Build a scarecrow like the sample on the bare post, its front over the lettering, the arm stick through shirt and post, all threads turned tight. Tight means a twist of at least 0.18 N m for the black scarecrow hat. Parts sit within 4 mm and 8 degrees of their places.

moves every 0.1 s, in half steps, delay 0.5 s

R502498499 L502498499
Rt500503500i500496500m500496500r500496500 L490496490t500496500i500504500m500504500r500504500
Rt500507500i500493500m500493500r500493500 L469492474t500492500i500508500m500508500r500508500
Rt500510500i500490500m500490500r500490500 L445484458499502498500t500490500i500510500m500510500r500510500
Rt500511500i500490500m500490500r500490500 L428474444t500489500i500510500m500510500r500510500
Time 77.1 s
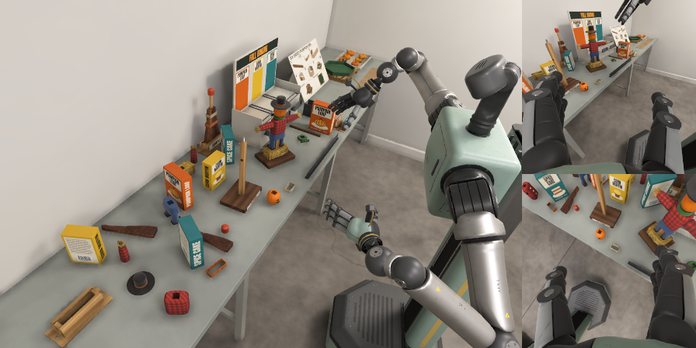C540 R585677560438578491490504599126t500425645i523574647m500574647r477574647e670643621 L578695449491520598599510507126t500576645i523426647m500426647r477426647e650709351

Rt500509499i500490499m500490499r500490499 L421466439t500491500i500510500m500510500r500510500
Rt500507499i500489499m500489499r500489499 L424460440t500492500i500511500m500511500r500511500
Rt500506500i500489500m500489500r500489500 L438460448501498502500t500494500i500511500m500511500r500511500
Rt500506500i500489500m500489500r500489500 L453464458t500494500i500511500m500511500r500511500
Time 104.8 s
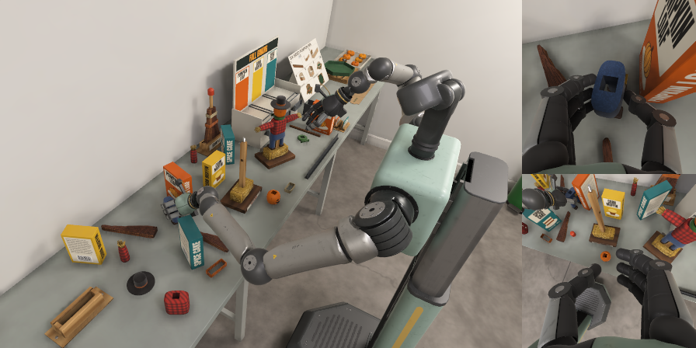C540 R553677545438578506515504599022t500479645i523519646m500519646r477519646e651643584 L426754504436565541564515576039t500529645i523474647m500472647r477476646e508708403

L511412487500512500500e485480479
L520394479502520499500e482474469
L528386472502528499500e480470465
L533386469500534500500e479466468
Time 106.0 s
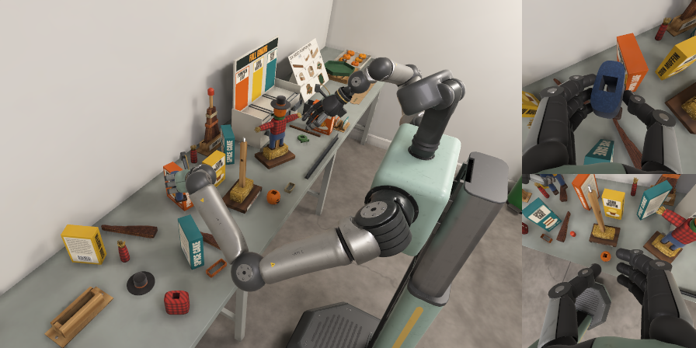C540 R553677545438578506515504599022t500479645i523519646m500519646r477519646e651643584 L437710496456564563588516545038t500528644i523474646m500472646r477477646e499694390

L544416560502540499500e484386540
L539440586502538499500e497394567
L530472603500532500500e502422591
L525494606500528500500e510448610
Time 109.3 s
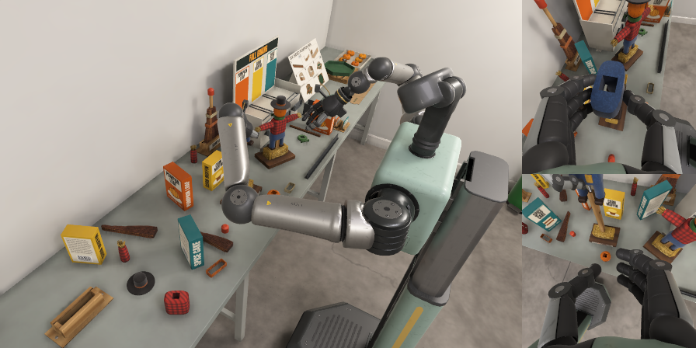C540 R553677545438578506515504599022t500479645i523519646m500519646r477519646e651643584 L491690539511565575596514474038t500528644i523474646m500472646r477477646e494664415

L501564497t500482495r500505499e501530495
L501582497e502536492
L501592497
L502596496
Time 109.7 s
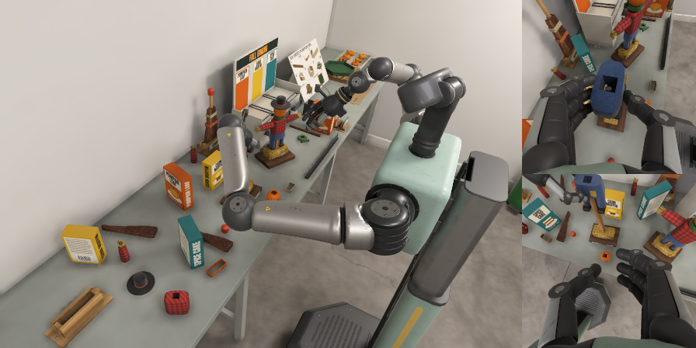C540 R553677545438578506515504599022t500479645i523519646m500519646r477519646e651643584 L492697539511565575596514474038t500528644i523474646m500472646r477477646e494668414

L502600496t500483495i500510498m500512497
L502588496
L502570496
L502550496t500484495
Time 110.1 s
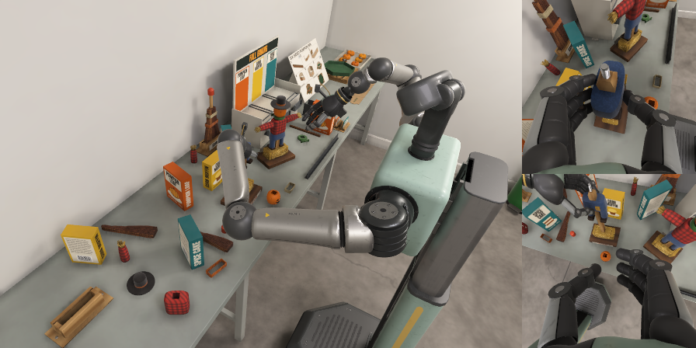C540 R553677545438578506515504599022t500479645i523519646m500519646r477519646e651643584 L491713539511565575596514474038t500528644i523474646m500472646r477477646e495676412

L501534497
L501520497
hold
Lm500511498r500504499
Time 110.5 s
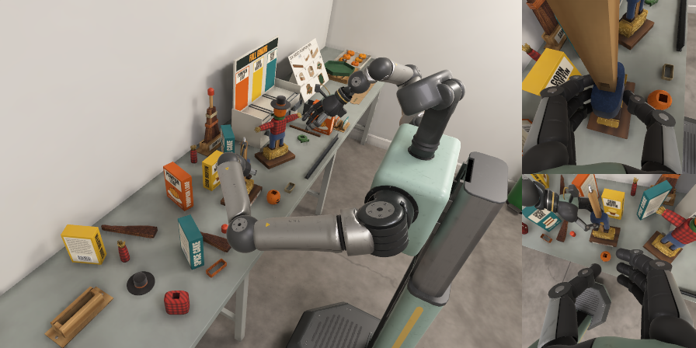C540 R553677545438578506515504599022t500479645i523519646m500519646r477519646e651643584 L491732539511565575596514474038t500528644i523474647m500472646r477477646e498687411

hold
Lt500485496
Lt500492498i500505499m500506499r500502499
L501500497t500501500i500501500m500501500r500501500
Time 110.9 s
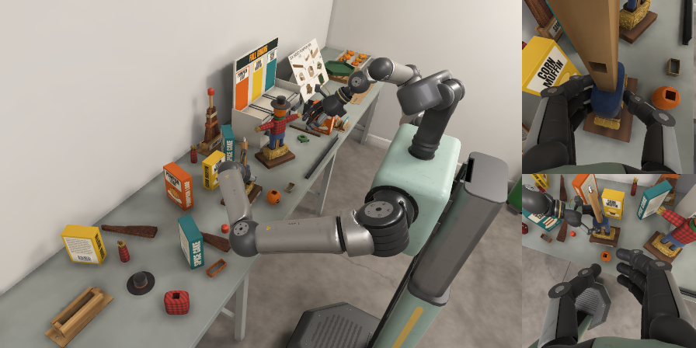C540 R553677545438578506515504599022t500479645i523519646m500519646r477519646e651643584 L491737540511565575596514475038t500528644i523474647m500472647r477477646e499689411

Li500499500m500499500r500499500
hold
Lt500501500i500499500m500499500r500498500
Li500499500m500499500
Lt500505500i500495500m500495500r500495500
Lt500510500i500491500m500492500r500489500
L499486487r500489500
L496468470t500506500m500496500e489482477
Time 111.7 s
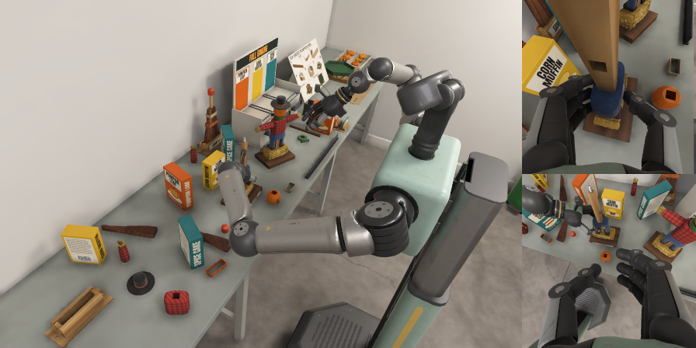C540 R553677545438578506515504599022t500479645i523519646m500519646r477519646e651643584 L491738539511565575596514474043t500530645i523472647m500470647r477475646e499689411

L493452453504498502500t500501500i500499500m500501500r500497500e485478453
L493442440509496504500t500502500i500497500m500498500r500496500
L485440426517488506500
L472440412526478508500
L462446402529472511500
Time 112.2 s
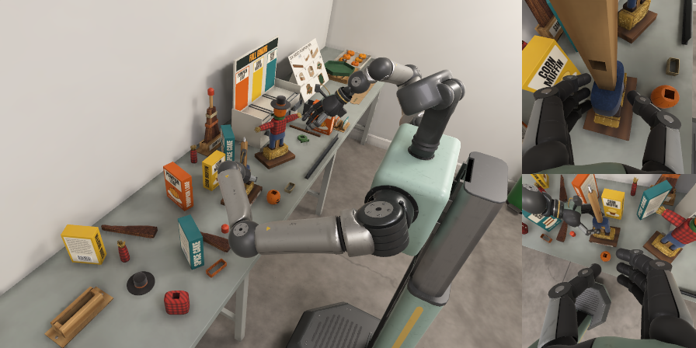C540 R553677545438578506515504599022t500479645i523519646m500519646r477519646e651643584 L491733536510565575596514475058t500539645i523464647m500463647r477465646e498688408

L452452398529468511500
L448462398526464508500e537500377
L445472398524462505500
L445480398520460502500
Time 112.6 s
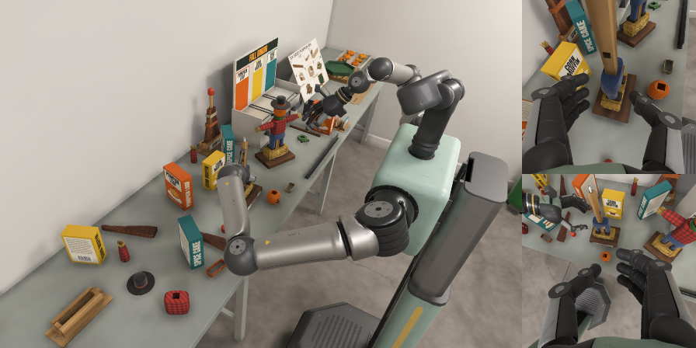C540 R553677545438578506515504599022t500479645i523519646m500519646r477519646e651643584 L487722522500556583597521486060t500540645i523462647m500462647r477462646e497688387

L446488395517458502500
L451494392513458499500
L455502390510456497500e539470431
L459508390508454493500
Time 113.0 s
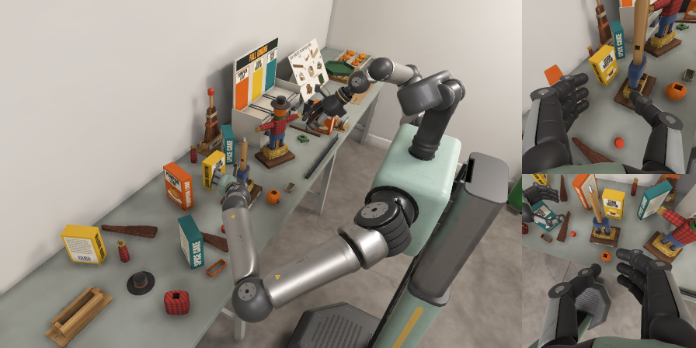C540 R553677545438578506515504599022t500479645i523519646m500519646r477519646e651643584 L474713497471537588594527520061t500540645i523462647m500461647r477461646e506688360

L465514388505452493500
L471518387503452489500
L479524388501454486500
L484530389500452484500
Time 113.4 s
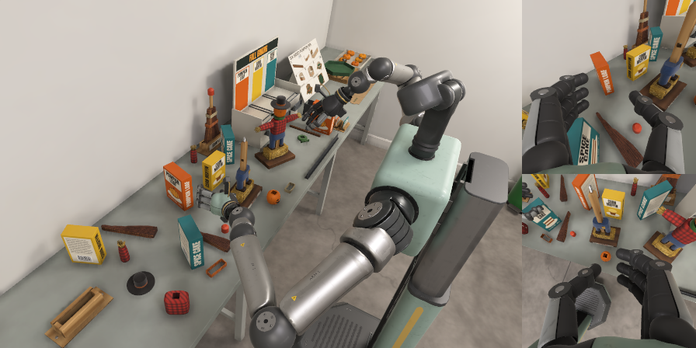C540 R553677545438578506515504599022t500479645i523519646m500519646r477519646e651643584 L464712476447531579585523547061t500540645i523462647m500461647r477461646e515684342

L491536389500452479500
L497530411499462482500
L500516452499478491500
L502508483498490497500
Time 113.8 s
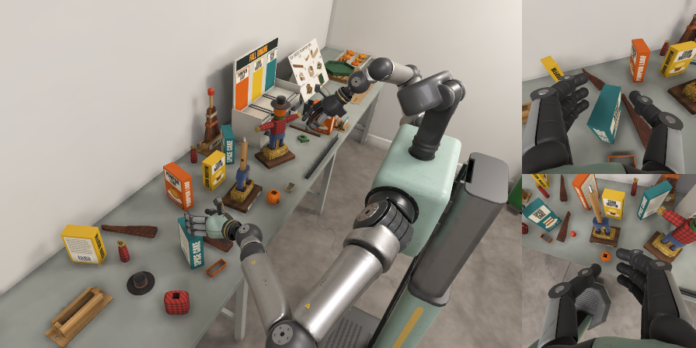C540 R553677545438578506515504599022t500479645i523519646m500519646r477519646e650643584 L457716451426535558565515574061t500540645i523462647m500461647r477461646e523676332

L501506490498494497500
L503504498e501512502
L506502503501498497500e507528500
L506504499500496496500e515542498
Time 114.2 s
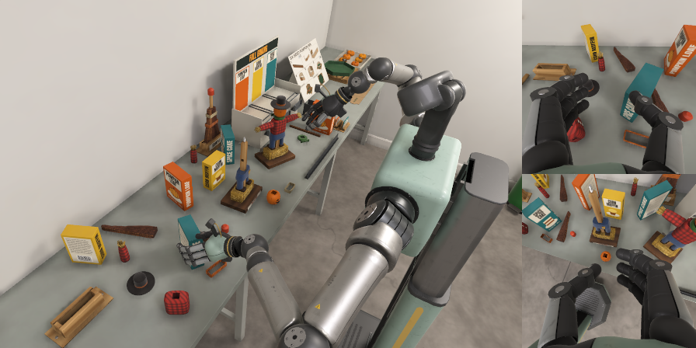C540 R553677545438578506515504599022t500479645i523519646m500519646r477519646e650643584 L456722432418543537544508589061t500540645i523462647m500461647r477461646e526670328

L502504483500494496500e526542492
L500504479501492497500e527542491
L501504486499494498500e522544499
L501502490499496498500e522544501
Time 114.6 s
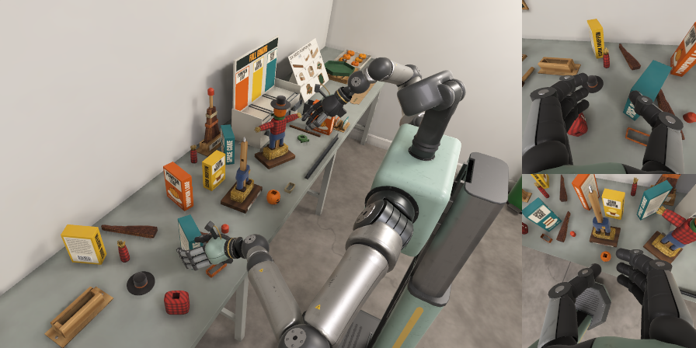C540 R553677545438578506515504599022t500479645i523519646m500519646r477519646e650643584 L456724432418546534542507591061t500540645i523462647m500461647r477461646e527672328

L501504486501494497500e525542499
L501504486501494497500e523540503
L502502487499494498500e518536503
L503504489499494498500e516534504
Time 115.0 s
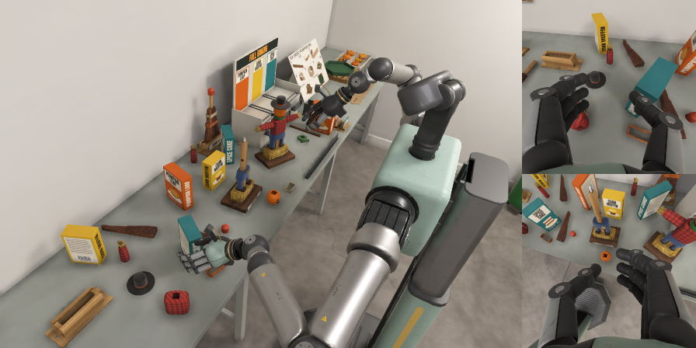C540 R553677545438578506515504599022t500479645i523519646m500519646r477519646e650643584 L456725428418548530538506592061t500540645i523462647m500461647r477461646e532681326

L503504489500494496500e515532505
L503504489e518534508
L501502490501496497500e518534508
L503504489501494497500e517536509
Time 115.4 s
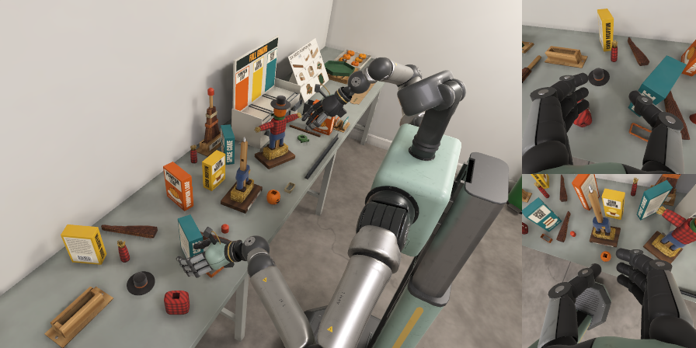C540 R553677545438578506515504599022t500479645i523519646m500519646r477519646e650643584 L456726425417550526533506594061t500540645i523462647m500461647r477461646e537689326

L502504487499494498500e519538512
L502512480499490494500e537578536
L503518473499482487500e556630569
L503524468500478484500e562646607
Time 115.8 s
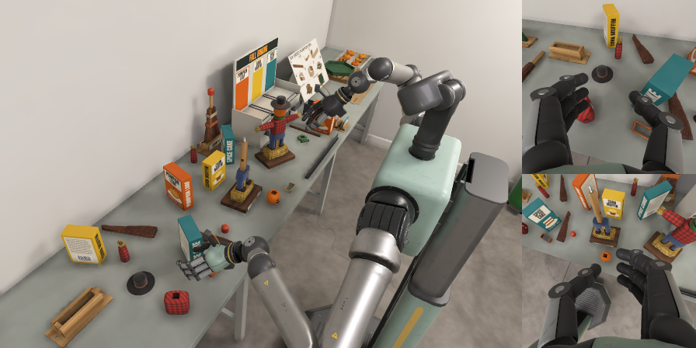C540 R553677545438578506515504599022t500479645i523519646m500519646r477519646e650643584 L456728423418552523530505595061t500540645i523462647m500461647r477461646e541695327

L502524467500478484500e551630628
L502526467500478484500e538608642
L497530471502476483500e527592667
L493536481501474478500e517568673
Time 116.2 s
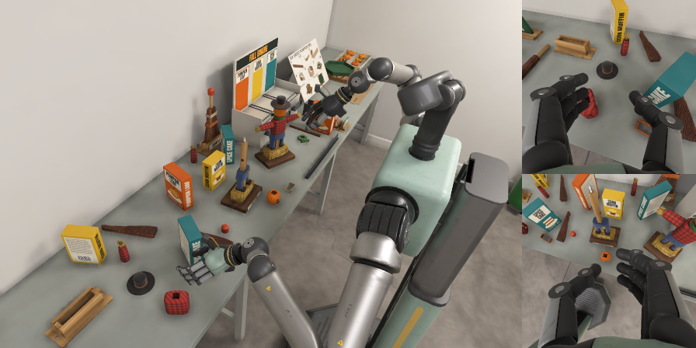C540 R553677545438578506515504599022t500479645i523519646m500519646r477519646e650643584 L456731419419557517523504597061t500540645i523462647m500461647r477461646e549713335

L493536488501474478500e506538638
L498522492501482486500e499514570
Le496502521
L500498496
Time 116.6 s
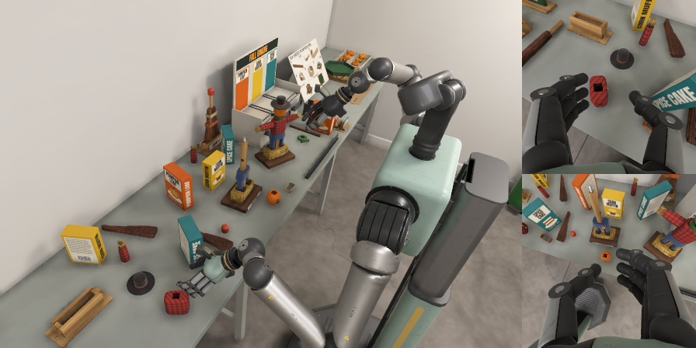C540 R553677545438578506515504599022t500479645i523519646m500519646r477519646e650643584 L456737411425566504506500600061t500540645i523462647m500461647r477461646e558737366

L501498497
hold
hold
hold
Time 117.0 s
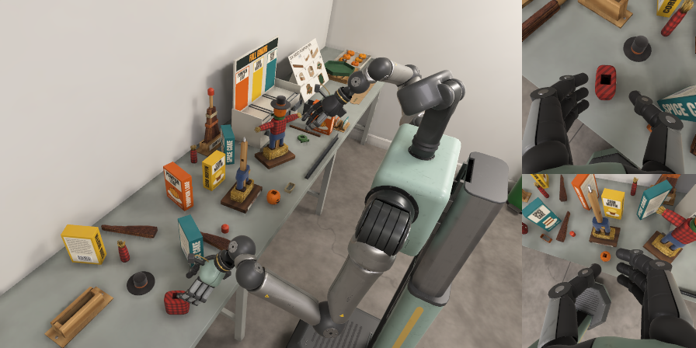C540 R553677545438578506515504599022t500479645i523519646m500519646r477519646e650643584 L455743409433574496494499600061t500540645i523462647m500461647r477461646e559742385

hold
L490512494
L480528493499498498500e479474408
L476546491e477460384
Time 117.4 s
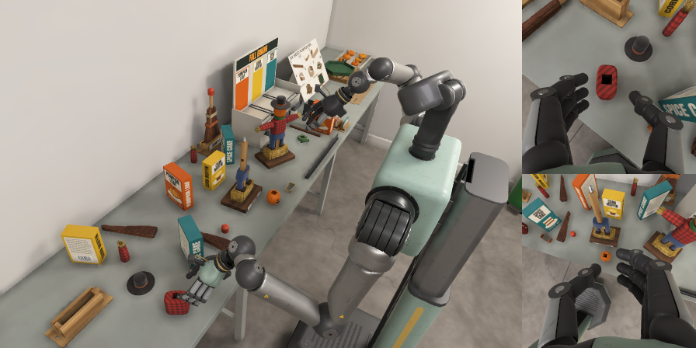C540 R553677545438578506515504599022t500479645i523519646m500519646r477519646e650643584 L455743409433574496494499600061t500540645i523462647m500461647r477461646e559742384

L478554494t500498500i500502500m500502500r500502500e476452387
L479552496t500495500i500505500m500505500r500505500e477454412
L482544497t500491500i500509500m500509500r500509500e483464443
L492524498t500489500i500511500m500511500r500511500
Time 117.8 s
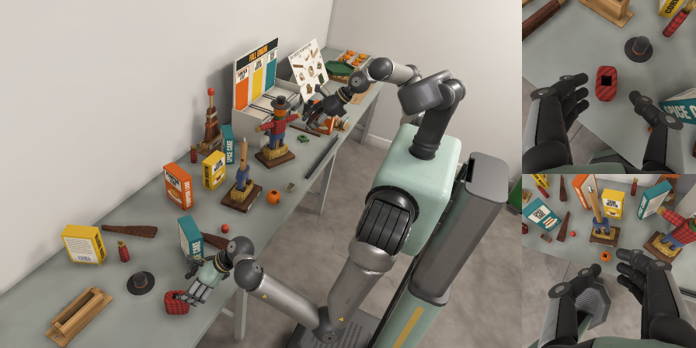C540 R553677545438578506515504599022t500479645i523519646m500519646r477519646e651643584 L453746409433574495493500600061t500540645i523462647m500461647r477461646e557739374

L499506498t500499500i500501500m500501500r500501500
L502498499500498500500t500493499i500504499m500504499r500503500
L502498499500498500500t500484496i500509498m500508498r500508498
Lt500475492i500514497m500514497r500514497
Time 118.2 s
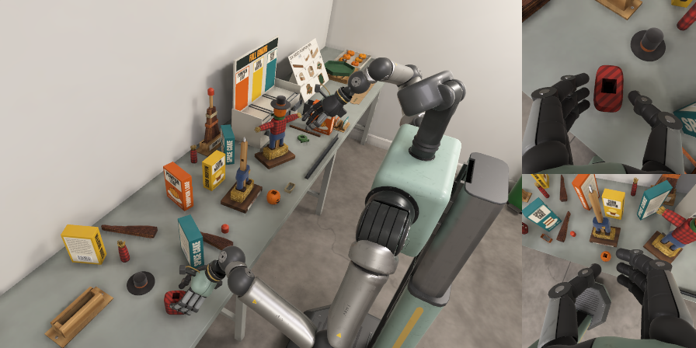C540 R553677545438578506515504599022t500479645i523519646m500519646r477519646e650643584 L448757408434575495493500600054t500537645i523465647m500465647r477465646e553730355

Lt500477492i500513497m500514497
Lt500477492i500514497m500515497r500512497
hold
hold
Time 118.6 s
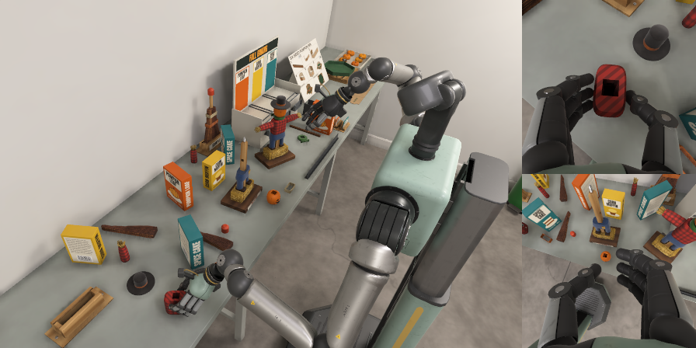C540 R553677545438578506515504599022t500479645i523519646m500519646r477519646e650643584 L448758408434575495492500600040t500529644i523472646m500471646r477472646e552729354

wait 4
L502468503503508505500e522522526
L501434506508518509500e546548563
L503408512514532520500e552556594
L500392521517546529500e527540586
L502392536519554533500e492512542
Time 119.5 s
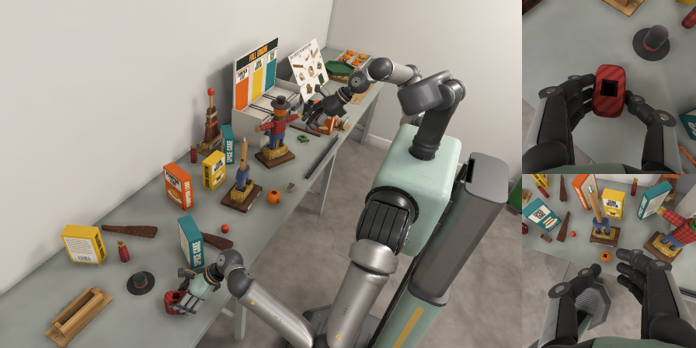C540 R553677545438578506515504599022t500479645i523519646m500519646r477519646e650643584 L448758408433574495492500600038t500528644i523472646m500472647r477473646e552729354

L503398549518558531500e468490497
L502406563517560529500e460478470
L502414575516558528500e451474471
L502420587512558525500e440476488
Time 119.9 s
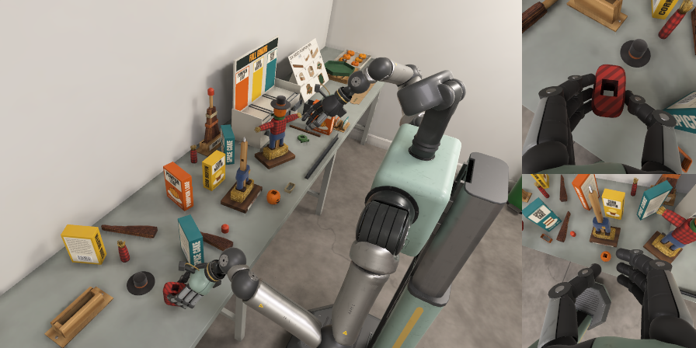C540 R553677545438578506515504599022t500479645i523519646m500519646r477519646e650643584 L448743410427567512511493599038t500528644i523473647m500472647r477473646e561739371

L502426596510556524500e429472497
L503432600508554521500e422458485
L502438603505554520500e413452493
L502442603501550518500e406444506
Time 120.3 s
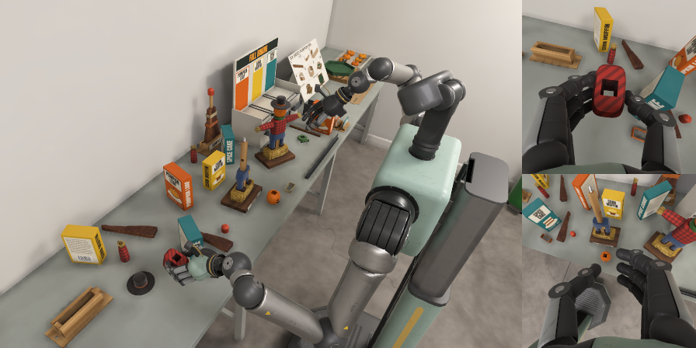C540 R553677545438578506515504599022t500479645i523519646m500519646r477519646e650643584 L448721423427545551553490584038t500528644i523473647m500472647r477473646e553736368

L503446605499548514500e402436518
L505448608495548515500e397422523
L506452610492546514500e397410530
L507454612488544511500e399396540
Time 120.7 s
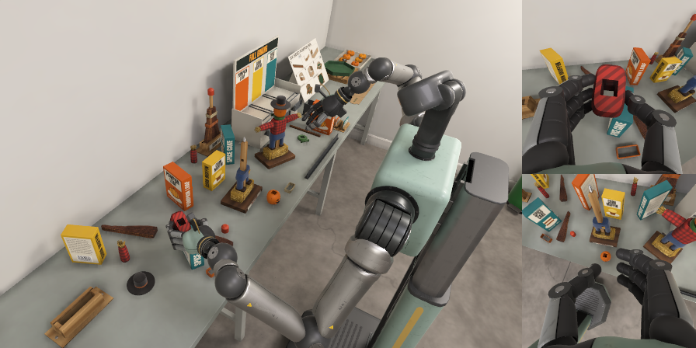C540 R553677545438578506515504599022t500479645i523519646m500519646r477519646e650643584 L448704448452529582586499551038t500528644i523472647m500472647r477473646e537728366

L509456611484542509500e404388562
L510458610482538508500e416388590
L513460610476534507500
L519462609473532506500
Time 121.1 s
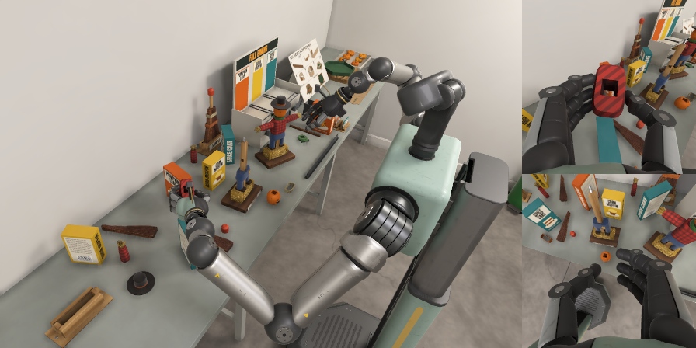C540 R553677545438578506515504599022t500479645i523519646m500519646r477519646e650643584 L450693472481528594598510517038t500528644i523472647m500472647r477473646e516713371

L525462606472528504500
L529468590470520501500
L531472574470514501500
L533478564472510500500
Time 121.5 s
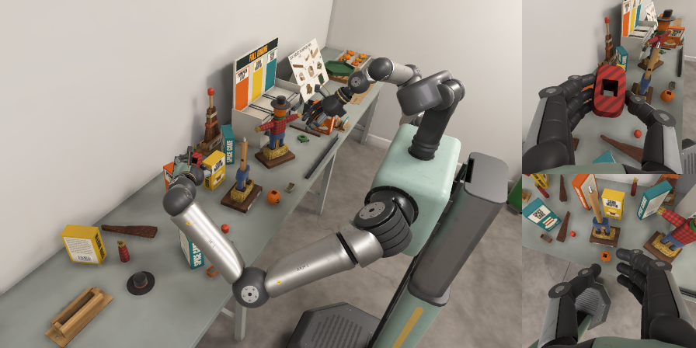C540 R553677545438578506515504599022t500479645i523519646m500519646r477519646e650643584 L453684497507541591598516486038t500528644i523472647m500472647r477473646e497689389

L534480554474506499500
L536484542475500496500
L538488533475498496500e560414592
L527490519483498498500e548446567
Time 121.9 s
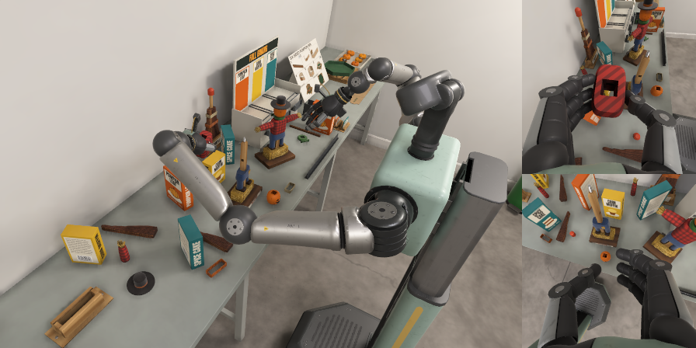C540 R553677545438578506515504599022t500479645i523519646m500519646r477519646e651643584 L458679516521557580594512467038t500528644i523472647m500472647r477473646e493660415

L511494503494498501500e523482531
hold
hold
hold
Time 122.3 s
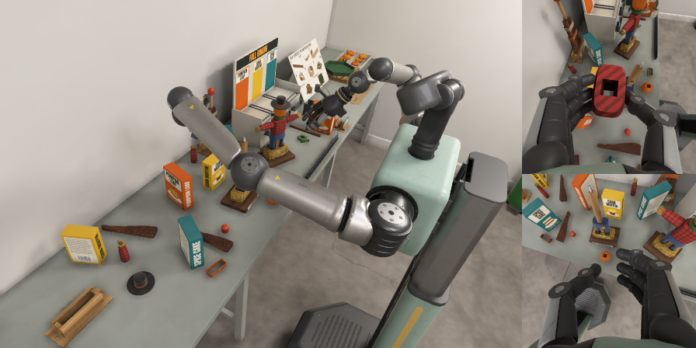C540 R553677545438578506515504599022t500479645i523519646m500519646r477519646e651643584 L466676528526571566592502462038t500528644i523472647m500472647r477473646e503638435

hold
hold
hold
hold
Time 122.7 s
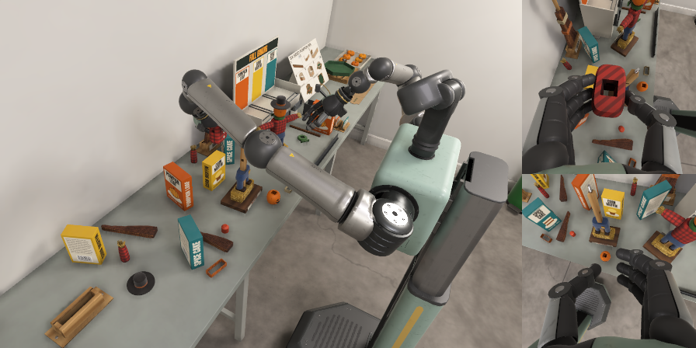C540 R553677545438578506515504599022t500479645i523519646m500519646r477519646e650643584 L467675529525574562593500462038t500528644i523472647m500472647r477473646e506635438

hold
L533502504e477522472
L558502517499500503500e462538446
L570498522e469532451
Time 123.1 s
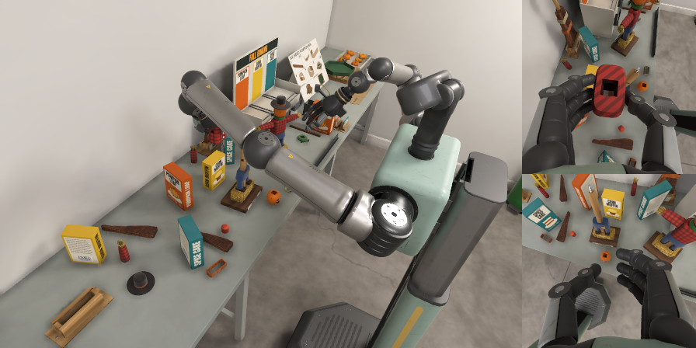C540 R553677545438578506515504599022t500479645i523519646m500519646r477519646e651643584 L468676530525574562593500462038t500528644i523472647m500472647r477473646e506635439

L581498527502500503500e481518467
L584504530e489514481
L578512527500500500500e495520496
L555520519e499522505
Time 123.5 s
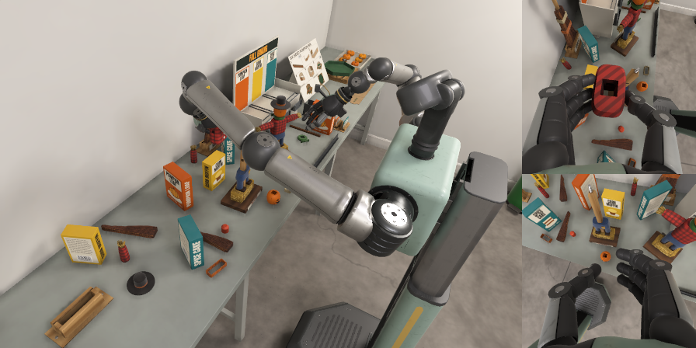C540 R553678545438578506515504599022t500479645i523519646m500519646r477519646e651643584 L472676531525574562593500462038t500528644i523472647m500472647r477473646e501639432

L525526507e498524504
L502530496e496520498
L499528494
L501528495
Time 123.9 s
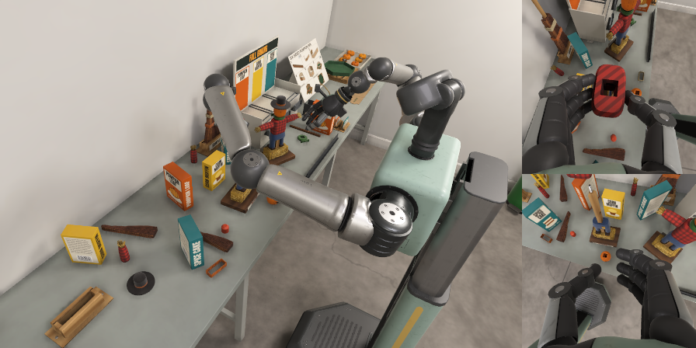C540 R554677545438578506515504599022t500479645i523519646m500519646r477519646e651643584 L488677538523575562593503463038t500528644i523472647m500472647r477473646e498643427

L503528498
L505544497
L504564495
L501582495
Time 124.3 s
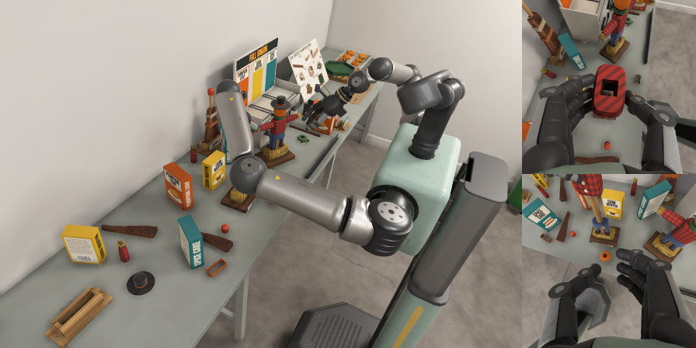C540 R553678545438578506515504599022t500479645i523519646m500519646r477519646e650643584 L492684540523575562593502463038t500528644i523472647m500472647r477473646e497648426

L501598495
L502594496
L502578496
L502556496
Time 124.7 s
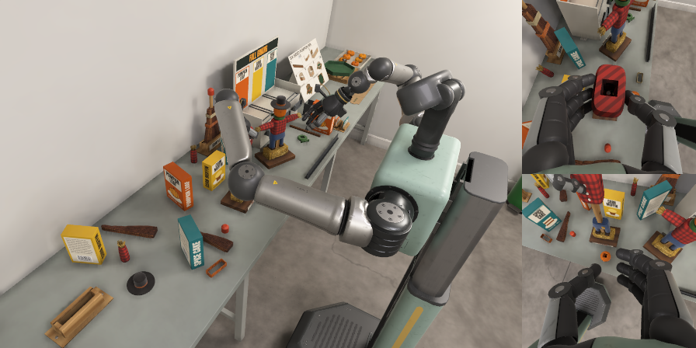C540 R553677545438578506515504599022t500479645i523519646m500519646r477519646e651643584 L493692540523575562593502463038t500528644i523473647m500472647r477473646e496654425

L502536496
L502520496
hold
hold
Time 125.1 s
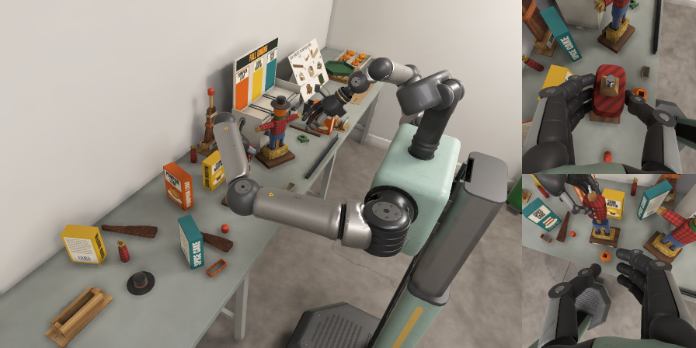C540 R553677545438578506515504599022t500479645i523519646m500519646r477519646e651643584 L493712540523575562593502463038t500528644i523472647m500472647r477473646e496666423

L501506497t500478493i500514496m500515496r500511498
Lt500479493
Lt500490497i500507498m500507498r500505499
L501504497t500499500i500500501m500500501r500500499
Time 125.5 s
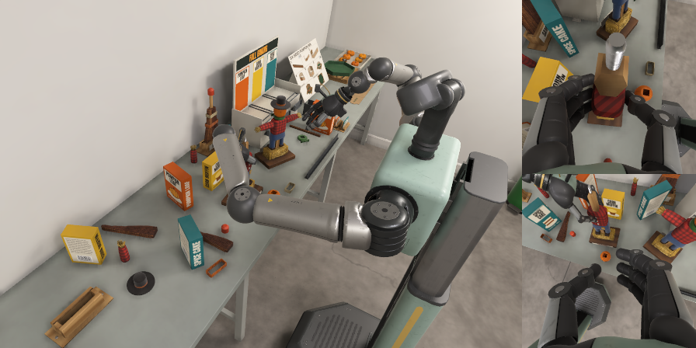C540 R554677545438578506515504599022t500479645i523519646m500519646r477519646e651643584 L493718540523574563593503463038t500528644i523472647m500472647r477473646e496669423

Lt500501500i500499500m500499500r500499500
Li500499500m500499500r500499500
L502500496t500501500i500499500m500499500r500499500
Lt500501500i500498500m500498500r500498500
Lt500505500i500494500m500495500r500494500
Lt500509500i500492499m500493499r500492500
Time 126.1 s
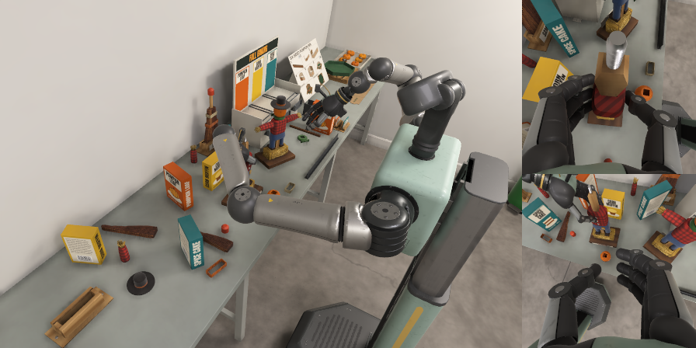C540 R553677545438578506515504599022t500479645i523519646m500519646r477519646e651643584 L492719540523574563593502463041t500530644i523471647m500471647r477472646e496669423

L496484489t500507501i500494500m500494500
L490466476m500497500
L488448468
L491440464t500501500
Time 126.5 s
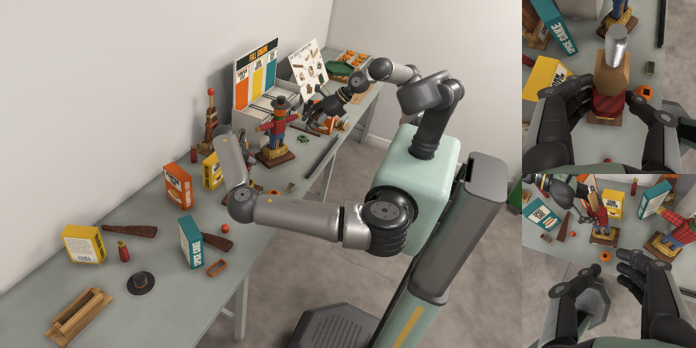C540 R553677545438578506515504599022t500479645i523519646m500519646r477519646e651643584 L493719540523575562593502463047t500532644i523468647m500467647r477468646e496669423

L494422473
L496402486r500500501
L498390497
L500384500e508426521
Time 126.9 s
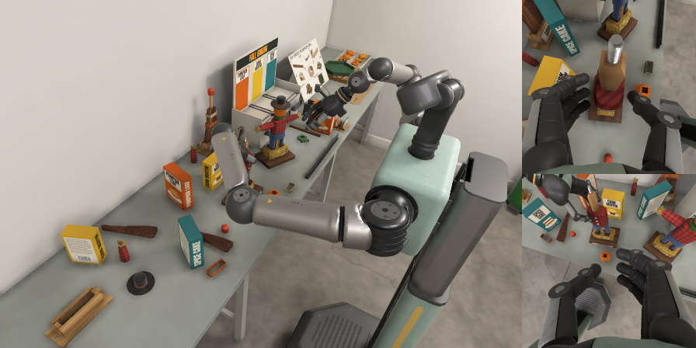C540 R553677545438578506515504599022t500479645i523519646m500519646r477519646e651643584 L491713536523575562593502463057t500538645i523463647m500463647r477463646e495667420

L503386501e512412516
L502388499e516412516
L502406499e520422518
L500426500e520432511
